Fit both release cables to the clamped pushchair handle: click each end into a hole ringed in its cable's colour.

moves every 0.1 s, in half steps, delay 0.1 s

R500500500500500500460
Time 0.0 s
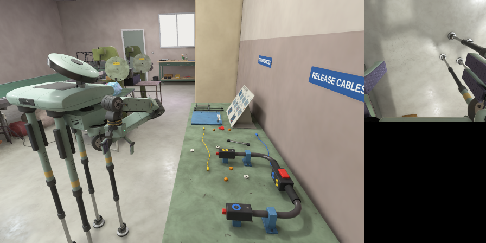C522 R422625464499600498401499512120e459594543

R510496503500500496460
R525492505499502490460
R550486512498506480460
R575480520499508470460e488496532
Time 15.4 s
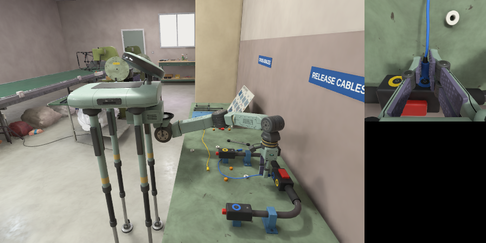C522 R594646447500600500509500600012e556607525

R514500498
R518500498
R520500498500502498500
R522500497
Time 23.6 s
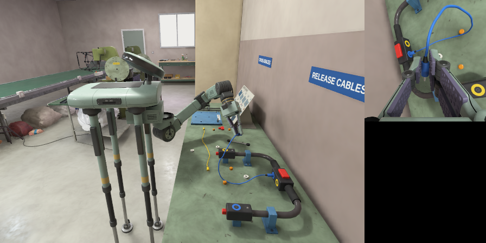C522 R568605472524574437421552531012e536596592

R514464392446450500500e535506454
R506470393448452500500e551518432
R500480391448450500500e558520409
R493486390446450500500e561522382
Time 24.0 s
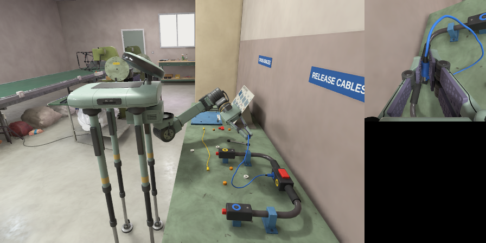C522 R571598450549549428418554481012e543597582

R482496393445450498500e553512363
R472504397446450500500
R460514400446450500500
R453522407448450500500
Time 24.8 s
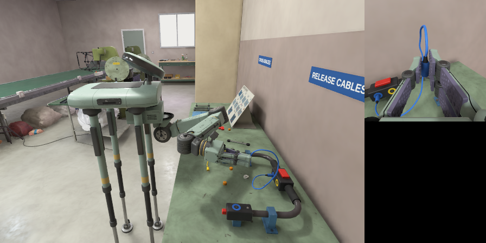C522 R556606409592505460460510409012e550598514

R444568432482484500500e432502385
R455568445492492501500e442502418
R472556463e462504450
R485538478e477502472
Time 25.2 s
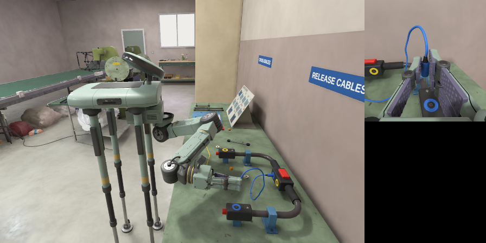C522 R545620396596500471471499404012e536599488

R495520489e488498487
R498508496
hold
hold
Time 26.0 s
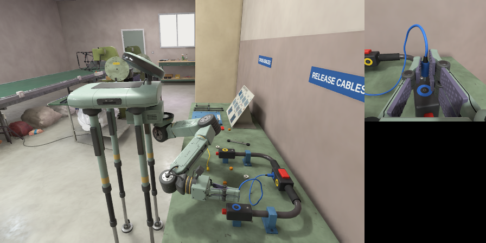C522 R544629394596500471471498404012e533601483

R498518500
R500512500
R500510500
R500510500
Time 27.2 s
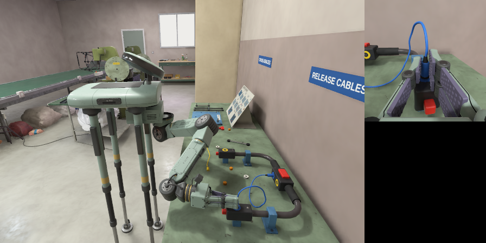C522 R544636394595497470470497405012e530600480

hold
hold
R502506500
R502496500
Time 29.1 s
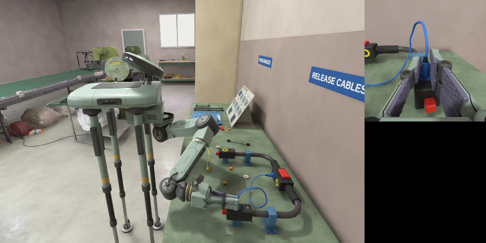C522 R544637394595500470470498405020e530600481

hold
hold
R496500500
R486498504
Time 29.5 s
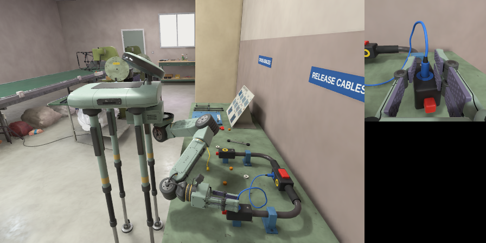C522 R544637394595500470470498405030e530600481

R477494509502500500500
R470488516510504501500
R472482519521508504500
R487472524535514508500
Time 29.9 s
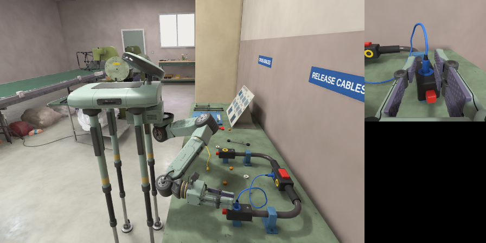C522 R539635396595502468468503405030e530598481

R505464528550522510500e533450575
R522458532559530509500e562476602
R530456535561538509500e579510612
R534454536561544505500e584538617
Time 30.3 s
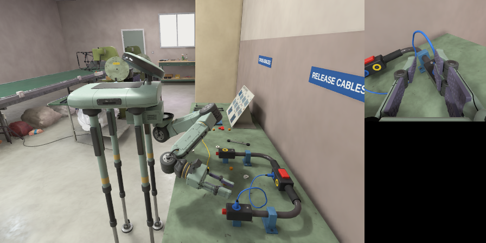C522 R540627402587523456451533419030e537590496

R533456543557550502500e577558614
R532460547550554496500e560548616
R530462551545558493500e538520624
R526466555541564489500e523512632
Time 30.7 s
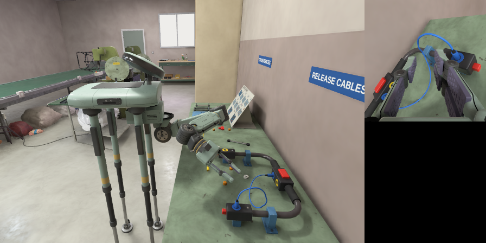C522 R546618411567544441428558462030e552598521

R521470558537566486500e515518627
R519476562530566482500
R515482563526564477500
R511490565526560465500
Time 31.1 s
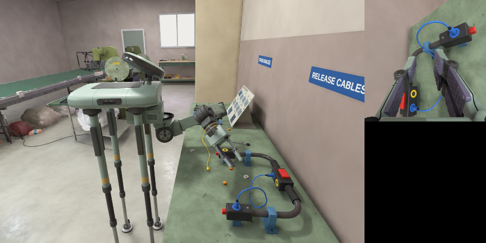C522 R551612424541555427430570513030e556602547

R508496566525554457500
R503502564527550451500
R501508564528546448500
R497514563534546450500e487508548
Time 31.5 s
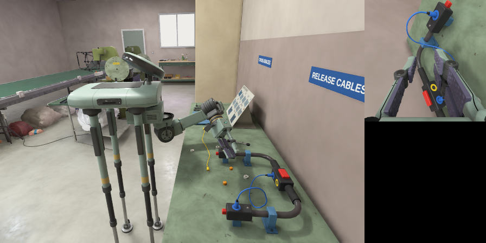C522 R552611438530558424468581549030e554607565

R495518559539546455500
R490524555544548459500
R486528556548548462500
R484532552548550466500
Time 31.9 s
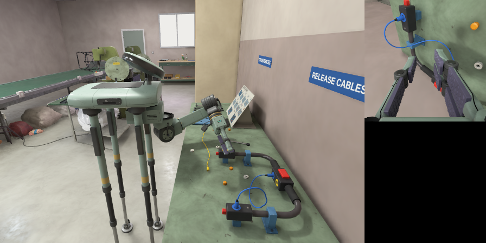C522 R550615451526569432513567573030e551608574

R483534548549554468500
R481538544547556472500
R477540543545558475500
R477540541542558479500
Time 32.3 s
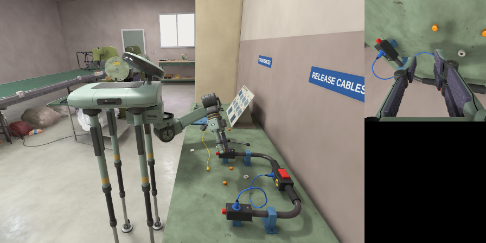C522 R546622461520584449555533576030e550605575

R474544539542562483500
R472544535543564487500e506492479
R471544531539566489500e507494475
R471544527538566494500
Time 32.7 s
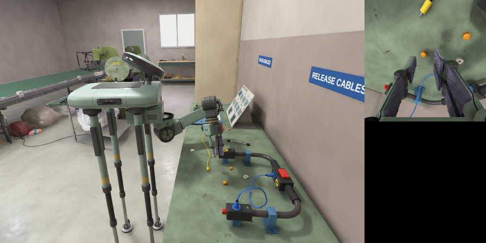C522 R540631469511594469587505548030e551605572

R471546526536566496500
R472544523532564500500
R472542521529562503500
R478534517525550503500
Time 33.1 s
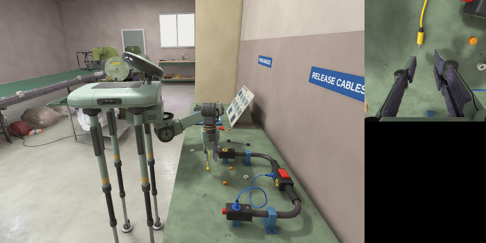C522 R534641475503599490600497502030e554607565

R483524510517534504500
R491510505508518503500
hold
hold
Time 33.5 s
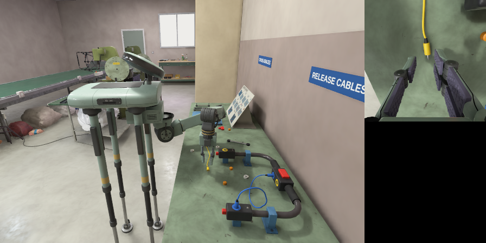C522 R531645477500600500598500479030e556610560

R502502502500498500500
R505512509500492500500
R506524517500486498500
R506540521500482498500
R506550519500480500500
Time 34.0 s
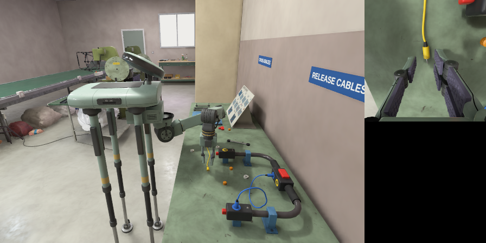C522 R532648479501600500599499485030e556611562

R503548512500486502500
R501538506
R500522502500498500500
hold
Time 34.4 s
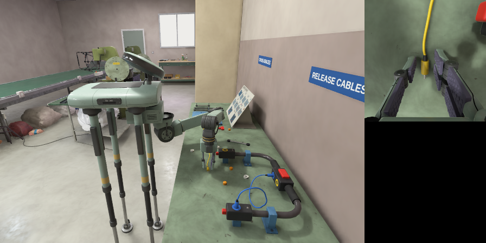C522 R533657481500600500600500494030e556616566

hold
R500500500500500500470
hold
hold
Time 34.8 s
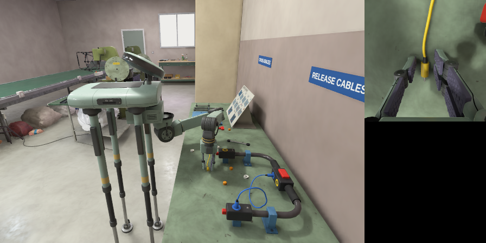C522 R533658482500600500600500495029e556616567

hold
hold
hold
hold
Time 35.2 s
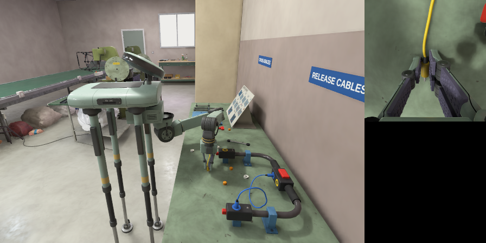C522 R533658482500600500600500495013e556616567

hold
hold
hold
R502488496
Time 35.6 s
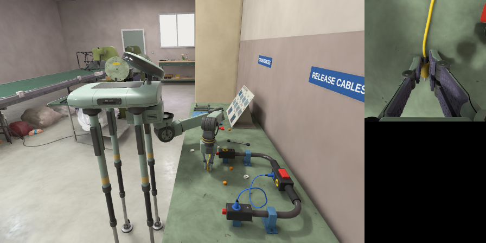C522 R533658482500600500600500495012e556616567

R501472492500496500500
R506448483500486500500
R511428471500474500500
R521420455500458500500e489430461
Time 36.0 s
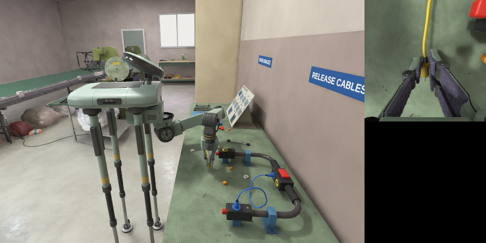C522 R534650479500600500600500502012e556613565

R534420442500446498500
R549434432500438498500
R560454425500434500500
R569476420498432500500
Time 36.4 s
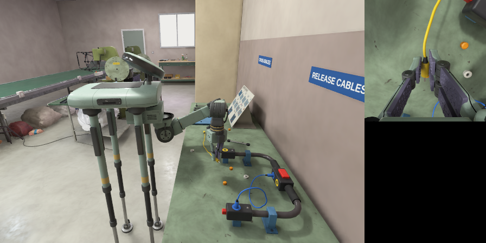C522 R542635466500600501591500542012e553598554

R575494421498432498500
R582510424498432496500
R586522428498432496500
R587534434498432498500
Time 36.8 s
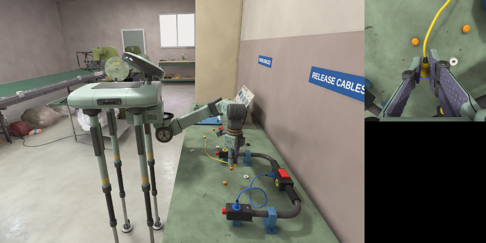C522 R558634450500600501560500580012e552593539

R588542442500436498500
R581544452500446498500
R574542459498456498500
R557536471498472498500
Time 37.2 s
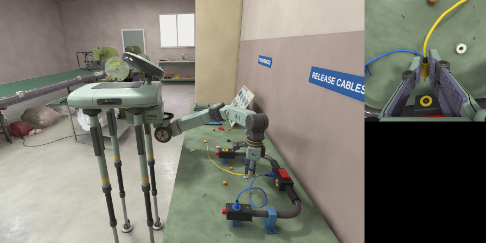C522 R576641438499600501520500598012e552596525

R538528482500484498500
R519516492
R508506497500498498500
hold
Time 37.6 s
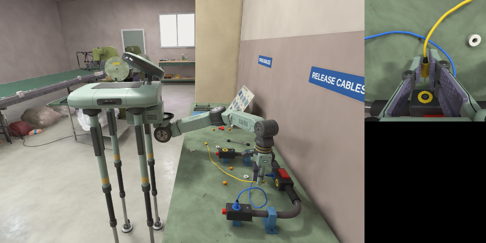C522 R583646435500600500510500600012e552600518

hold
R520502500
R540504497
R542504497
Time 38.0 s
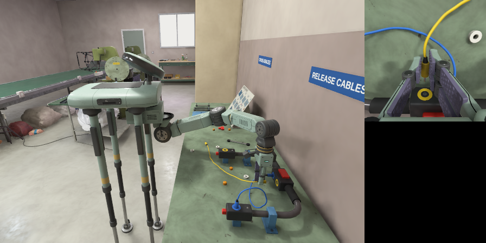C522 R585646435500600500510500600012e552600518

R530500497
R520498498
R512500499
R510502499
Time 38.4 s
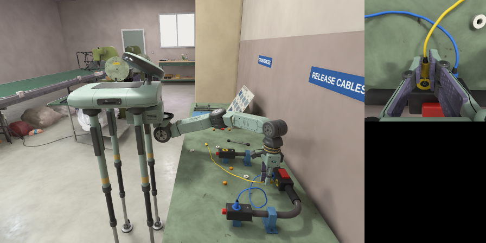C522 R591646434500600500510500600012e552602514

R510500499
R510500499
R514500498
R516500498
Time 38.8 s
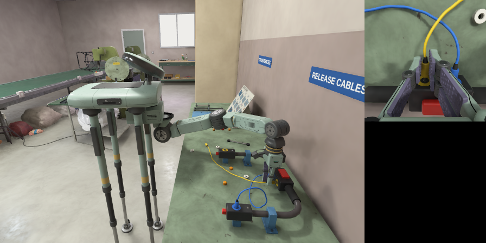C522 R593646434500600500510500600012e551603512

R518500498
R518500498
R520500498
hold
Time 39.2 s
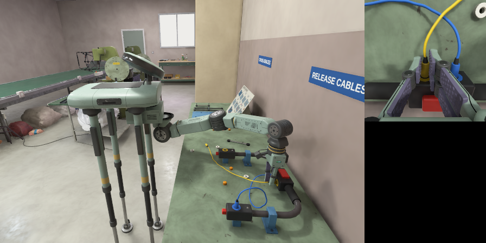C522 R596646434499600500510500600012e550603509

hold
R504500500
R496502500
R494500501
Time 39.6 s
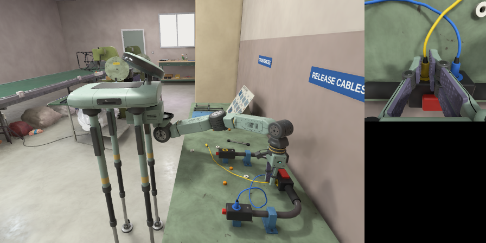C522 R596646434500600500509500600012e550604509

hold
hold
R500500500500500500500
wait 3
R498500500500500500518
hold
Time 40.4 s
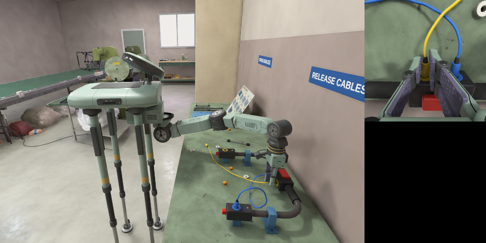C522 R596646434501600500510500600012e551603510

hold
hold
hold
hold
